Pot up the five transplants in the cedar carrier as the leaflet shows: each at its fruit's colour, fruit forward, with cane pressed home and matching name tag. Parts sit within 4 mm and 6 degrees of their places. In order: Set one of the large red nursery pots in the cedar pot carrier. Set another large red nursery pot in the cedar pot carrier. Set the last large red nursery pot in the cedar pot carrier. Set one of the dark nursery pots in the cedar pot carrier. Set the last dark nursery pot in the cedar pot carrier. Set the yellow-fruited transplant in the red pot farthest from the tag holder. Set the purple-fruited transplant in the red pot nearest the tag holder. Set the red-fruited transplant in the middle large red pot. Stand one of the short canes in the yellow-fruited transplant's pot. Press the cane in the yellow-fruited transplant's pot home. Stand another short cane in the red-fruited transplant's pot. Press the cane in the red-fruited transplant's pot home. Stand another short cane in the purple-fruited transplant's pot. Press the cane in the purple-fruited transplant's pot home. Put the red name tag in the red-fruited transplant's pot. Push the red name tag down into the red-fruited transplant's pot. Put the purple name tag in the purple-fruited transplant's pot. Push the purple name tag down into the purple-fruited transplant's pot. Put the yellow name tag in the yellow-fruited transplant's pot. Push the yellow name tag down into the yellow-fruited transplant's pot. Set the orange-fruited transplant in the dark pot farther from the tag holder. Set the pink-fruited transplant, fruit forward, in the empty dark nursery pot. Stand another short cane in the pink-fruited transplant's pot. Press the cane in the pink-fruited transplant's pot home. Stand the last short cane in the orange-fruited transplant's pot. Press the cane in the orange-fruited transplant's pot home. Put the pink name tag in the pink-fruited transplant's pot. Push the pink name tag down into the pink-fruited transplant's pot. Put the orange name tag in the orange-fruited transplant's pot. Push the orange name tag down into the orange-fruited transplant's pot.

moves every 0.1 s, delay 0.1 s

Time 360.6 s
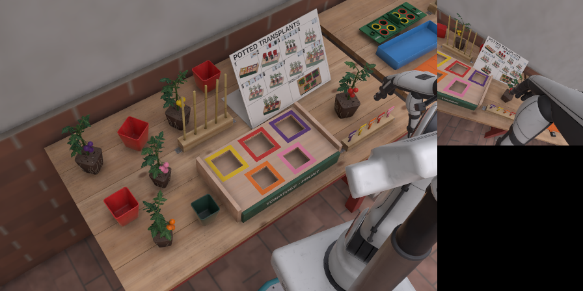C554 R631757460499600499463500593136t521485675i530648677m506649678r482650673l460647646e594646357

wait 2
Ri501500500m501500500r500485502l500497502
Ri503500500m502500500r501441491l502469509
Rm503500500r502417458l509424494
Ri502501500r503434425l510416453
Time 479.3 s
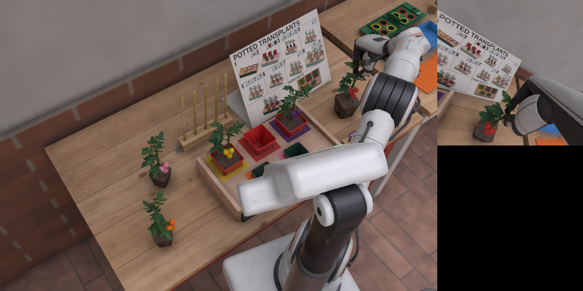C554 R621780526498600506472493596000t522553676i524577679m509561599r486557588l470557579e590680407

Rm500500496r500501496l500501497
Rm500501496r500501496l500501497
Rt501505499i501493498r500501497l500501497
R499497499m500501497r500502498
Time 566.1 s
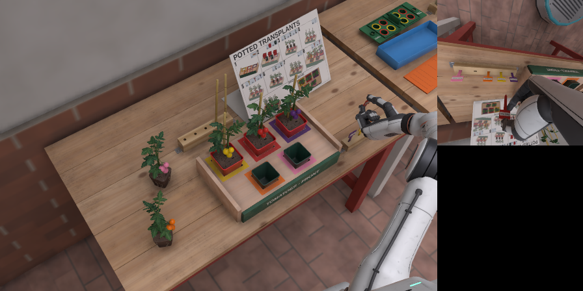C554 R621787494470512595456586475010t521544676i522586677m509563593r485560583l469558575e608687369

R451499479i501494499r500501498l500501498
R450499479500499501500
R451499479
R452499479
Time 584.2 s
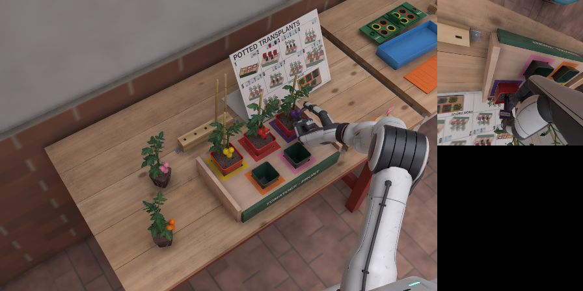C554 R572796494462505592450583475010t520544677i522587678m509563594r486559583l470558575e590685375

hold
R498500499500500499500
R497501499500500497500
hold
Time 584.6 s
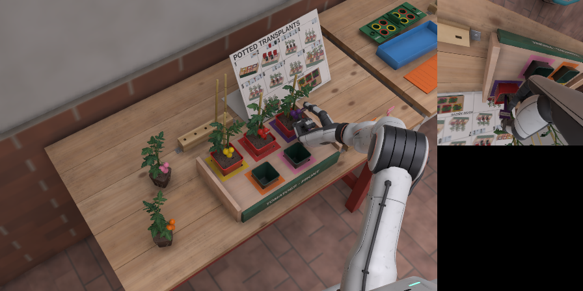C554 R572796494462506592450583475009t521544677i522587678m510562596r486559585l469557577e590685375

hold
R500499499
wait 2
R498499499501499497500
R496499498501499493500
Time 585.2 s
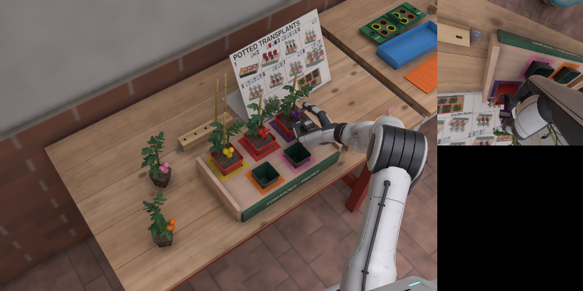C554 R572796494462506592452584475009t521544677i522587678m510562596r486559585l469557577e589684375

R494500498501499490500
R493500499500500489500t500504499i501497499r500500501
R495500499500500493500t500501500i500499500r500500501
R498497499499500498500t500499500i500501500r500500499
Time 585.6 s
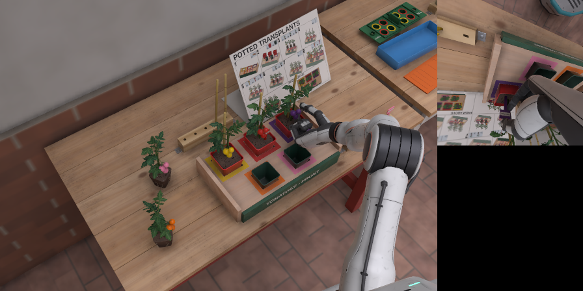C554 R569797494462510592464590475009t521544677i522587678m510562596r486559585l469557577e585681374

R501497499495500500500t500499500r500500499
R501496499491501501500t500498500i499502500
R501496499489501502500t500497500i499503500
R501497500489500502500t500496500i499504500
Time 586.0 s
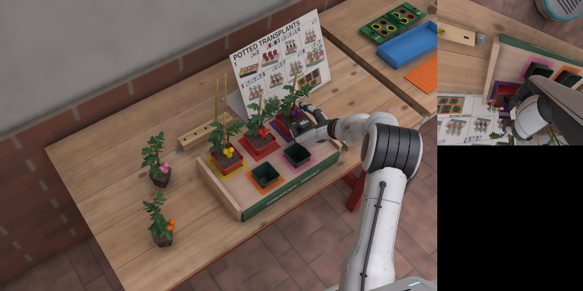C554 R569797494462517591465589469012t520542677i522588678m510562596r486559585l469557577e585680373

R501497500489500502500t501499500m500500502r500499502l500499502
R501498499490501502500m500500503r500498504l501498503
R499500498492501501500m499501505r500499506l501498504
R496503496493500501500m499501505r500500506l501499503
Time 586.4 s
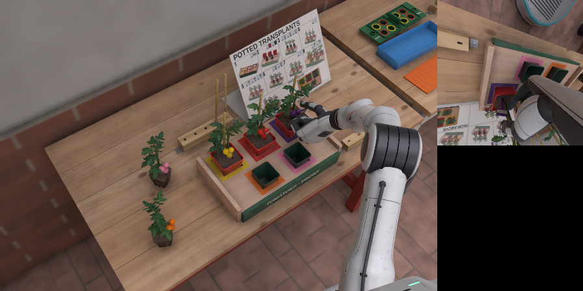C554 R570797494462529588463582457017t521539677i521592678m510562597r486558586l469556578e585681374

R494504495494501502500m499500503r500500503l501500503
R494503496495501502500m500500503r499500502l500500502
R495503496495501502500m500500503l500501502
R498503496495501501500t500500499i500501499r500500501
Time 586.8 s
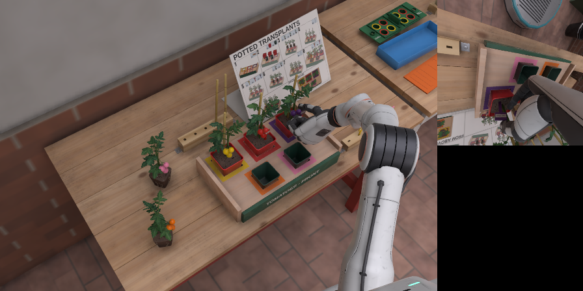C554 R568799492463538585461576449017t521539677i521593679m509562602r486557592l470555583e584682375

R501498494t501496499i501505499m499500502
R505492491t501496499i501505500
R508489486
R508490483t501499500
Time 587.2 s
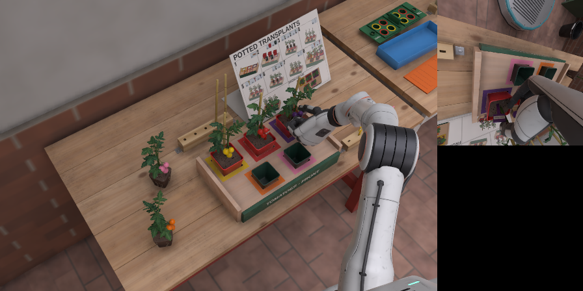C554 R568799490463542583459573445022t521536676i522596678m509562605r486557593l470555584e584681374

R506494485
R505497491t500501501
R503499496
Ri499500500m501500500
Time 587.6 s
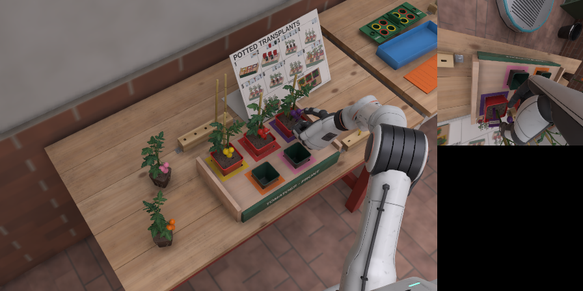C554 R571796484463542583459573445025t522534676i523598678m508562606r486557593l470555584e585677370

hold
hold
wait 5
R507498506
R513498512
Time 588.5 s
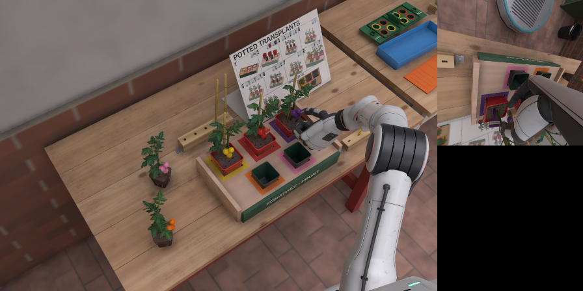C554 R572796484463542583459573445024t522535677i522598678m509562605r486557593l470555584e585677370

R508499513
R498499511
R492498510
R492499509t500504500i500497500
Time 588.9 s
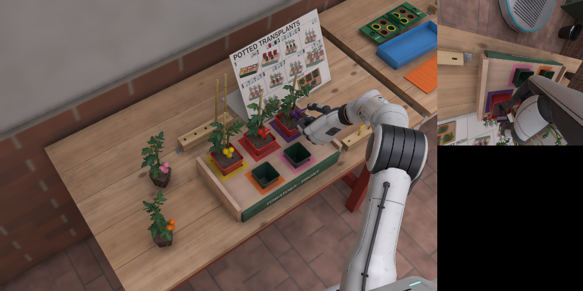C554 R575796489463542583459573445024t522535677i522598678m509562605r486557593l470555584e587681373

R495501505500500500500t500505500i500495500
R498503501t500503499i500498499
R498503498t500507499i500494499m500500497r500500498l500500498
R496502498t499502500i499499500m499500500r499500500l500500501
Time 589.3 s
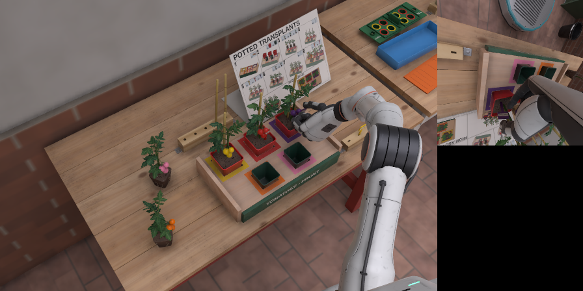C554 R572797492463542583459573445018t522539677i522594678m509562605r486557593l470555584e586683375

R495502498t500504499i500496499m500500499r500500499l501500499
R494502497t500499500i500501500m500500502r500500501l501500501
R494502498t500498500r500500501
R494502498l500500501
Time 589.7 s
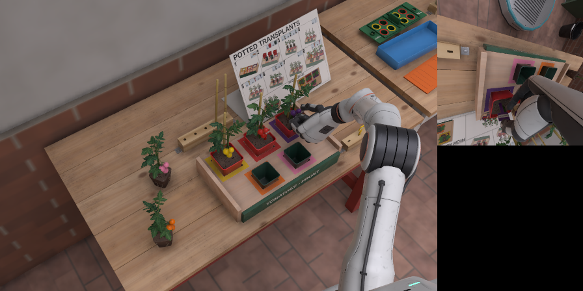C554 R570798492463542583459573445014t521541676i522591677m509562604r486557593l470555584e585682375

R495502498t501499500
R496502498t501500500
R496503499
R498502498t500496500i499504500
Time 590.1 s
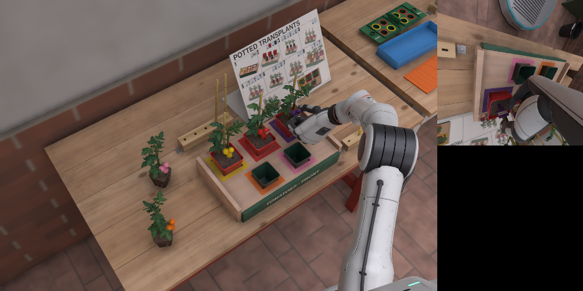C554 R568799491463542583459573445016t521540676i522593678m509562606r486557594l470555584e584683375

R502496495t500495500i499505500
R506490490
R507489485
R507491483
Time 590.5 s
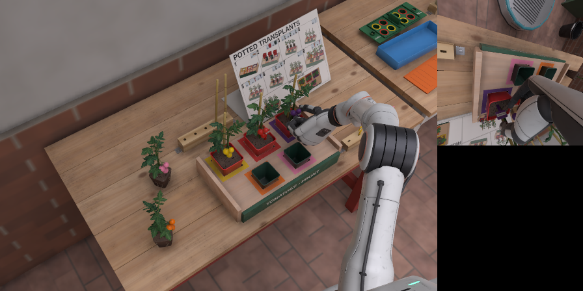C554 R568799490463542583459573445022t521536676i521597678m509562606r486557594l470555584e584681374

R506495486
R505497491
R503498496
hold
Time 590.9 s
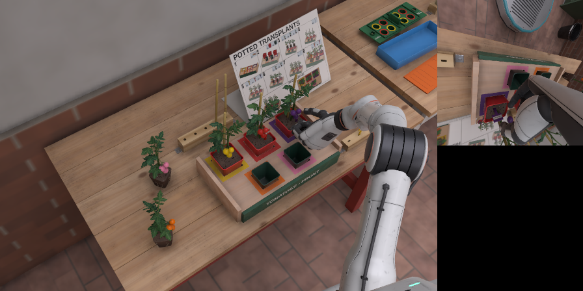C554 R571796484463542583459573445024t521535676i521598678m509562606r486557594l470555584e585677371

hold
hold
R509498491501500500500t500503500i500499500
R520498484502501500500t501507499i501496499m500500497r500500498l500500498
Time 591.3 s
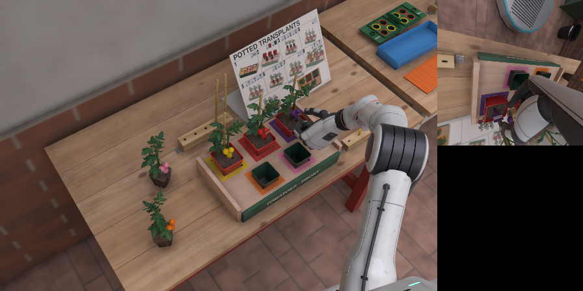C554 R572796484463542583459573445024t521535676i521598678m509562606r486557594l470555584e585677370

R535501487504501499500t500502500i500500501m499500500r501500500l501500500
R546507495506501499500t500498500m500500501r500500501
R552508500506501499500l500500501
R553505500506502498500
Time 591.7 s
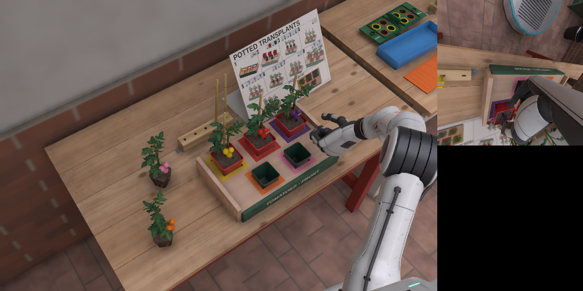C554 R586797480464537586459576450020t522538676i522598678m509562605r486557594l470555584e592676368

R552502500507502498500i500499499
R551504499507502498500
R552507499507502498500
R550511499507502498500
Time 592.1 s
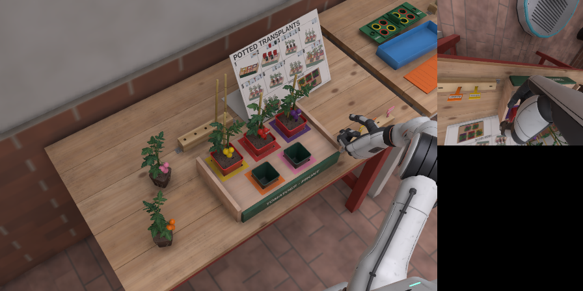C554 R612799481467528590460582459022t521536676i522597678m509562606r486557594l469555585e603682368

R545520499507502498500
R538526500506502498500
R527525500505502499500
R517518499504502499500
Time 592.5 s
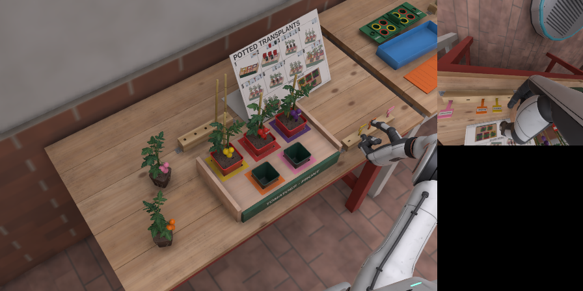C554 R631808482469520593461586468022t522536676i522597678m509562606r486557594l469555585e614693369

R507510498502502499500
hold
hold
hold
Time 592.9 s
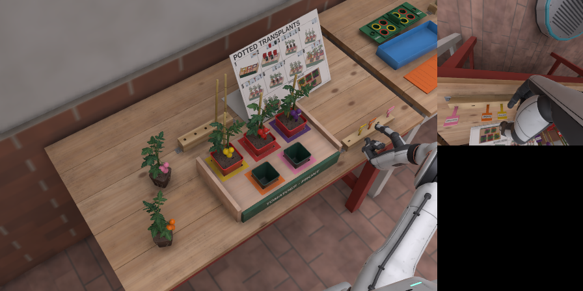C554 R634812482470518594461587471022t522536676i522597678m509562606r486557594l469555585e617698370

hold
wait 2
R492505505499500500500
R485510511498500500500
R483509515
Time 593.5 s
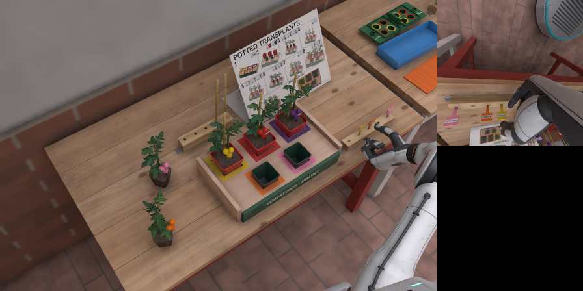C554 R633813482471519594461587470022t522536676i522597678m509562606r486557594l469555585e617698370

R485505515
R488502512
R491499510500500500500
R495498505
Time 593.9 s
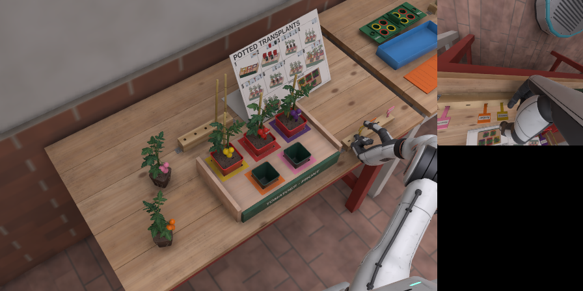C554 R627817489470520593461587469022t522536676i522597678m509562606r486557594l469555585e613702374

hold
Ri499502501
hold
Ri499502501
Ri499502500
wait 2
R501500500i500499500
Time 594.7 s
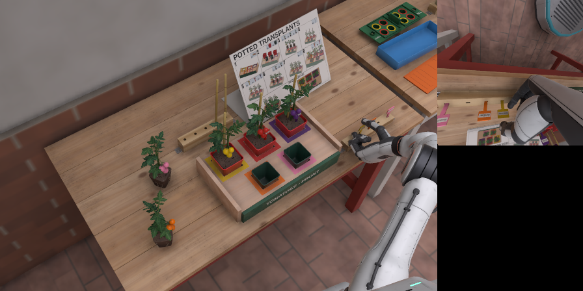C554 R626816491470520593461587469022t522536676i521596678m509562606r486557594l469555585e613702375

R503501501t500504499i501495499m500500497r500500497l501500498
R505502502t500506499i501493499m500499495r500500496l501501496
R505501502t500504499i501496499r500500496l501501496
R503499502t500504500i500497500m500500495r500500496l501501496
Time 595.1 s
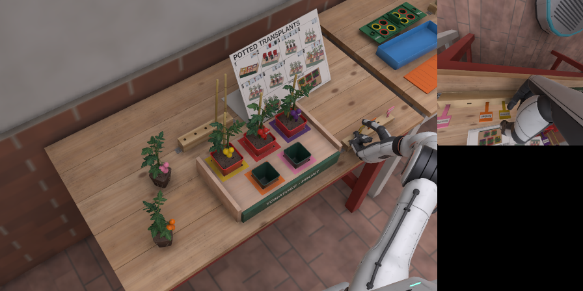C554 R627817491470520593461587469015t522539676i522590677m509562603r486557591l470556582e613704375

R502499501i500498500m500500495r500500496l501501497
Rm500500496r500501496l501501497
Ri500499500m500500496r500501496l500501497
Rm500501497
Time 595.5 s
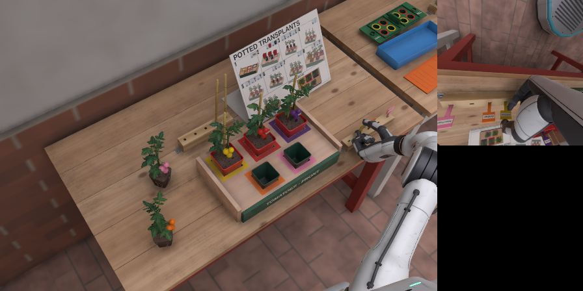C554 R628817492470520593461587469012t521541676i522588677m510562597r486557586l470557578e614705376

Rt501503500i500498500r499502498
Rt501504499i500497499m499501498r499502498l500500499
R500496500t501505499i501496499m499501498l500501498
R501493501m500501497r500501497l500501498
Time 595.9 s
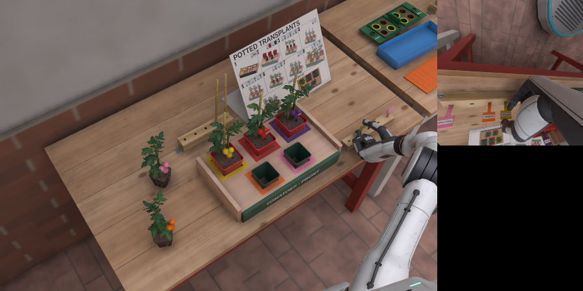C554 R628817492470520593461587469012t521542676i522588677m509563593r486559583l469558575e614705376

R501491501t501505499i501494499m500501497r500501497l500501498
R501491501t500503500r500502498
R501493500i501492498
Ri500495499
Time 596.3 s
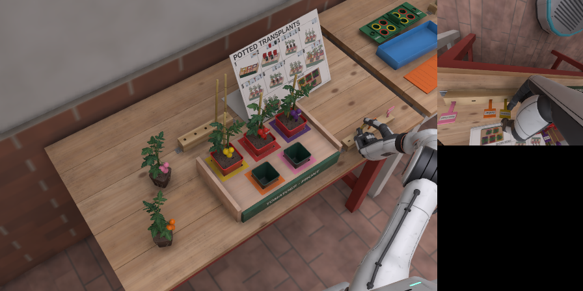C554 R629815493470520593461587469011t522544676i522587677m509564590r486561580l469559573e614704375

Rt500502500i500498500m500499502r500499501l501499501
Ri500499500m500499504r500498503l501499503
Ri500497500m500499505r500498504l501499503
Rt500503499r500499503l501499503
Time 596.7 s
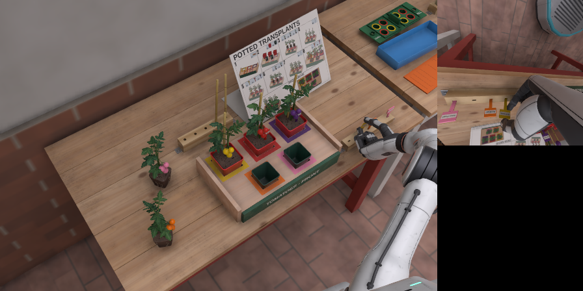C554 R629814493470520593461587469010t521543676i522588678m509563592r486559582l469558575e614704375

Ri500496499m500500503r500500502
Ri501495499
R499497499t500503500r500500501
R500489499l501500501
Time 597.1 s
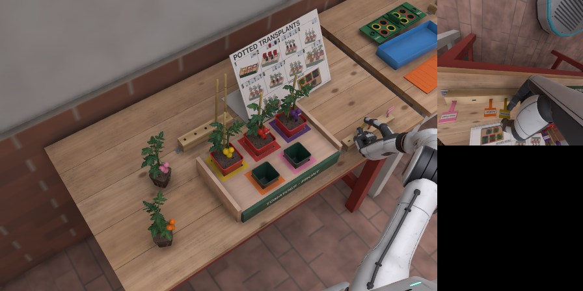C554 R629814493470520593461587469010t521543676i522587678m509562596r486559585l469557577e614704375

R499479499t500504499i500496499
R494471497
R486467494
R477464490
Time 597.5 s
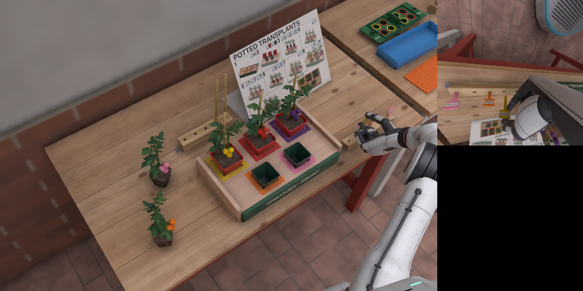C554 R627805492471520593461587469010t521543676i522587678m509562596r486559586l470557578e612698373

R469464486501499501500
R463467483t501505499i501495498m500500499r500500499l500500499
R459473482501499501500t501506499i501494498m500500498r500500498l500501498
R456483481501500502500t501507498m500501497r499501497l500501497
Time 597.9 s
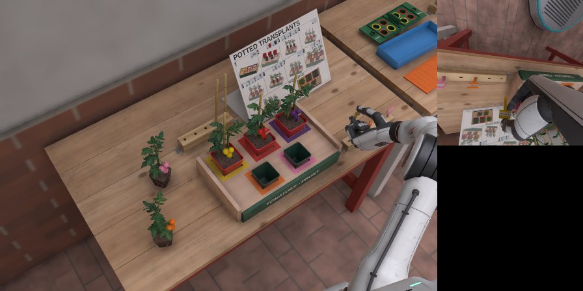C554 R613791486470519594461587470010t521543676i522586678m509563595r486559585l470557577e604682367

R453491479t501508498i501494498m500501496r499501497l500501497
R452496478501499501500r500501497
R452498478t500507499m500500497r500501497l500501498
R453500479501499501500
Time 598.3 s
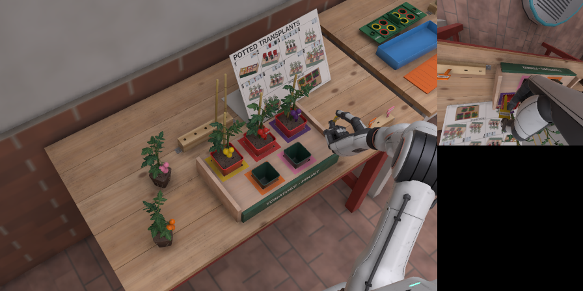C554 R593787477471517594459587471010t522544676i522586677m509564591r486560581l469559574e594670361

R452500479501499502500
R452499478
R453499478501499501500
R452499478
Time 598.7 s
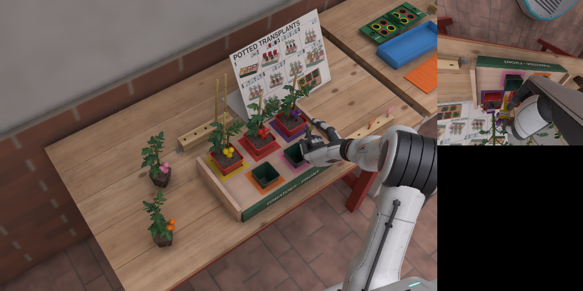C554 R572787467470516594458586472010t521544677i522586677m510563590r486561580l469559573e585664356

R453500479501499501500
R453500479
R453500478501499502500
R453500478
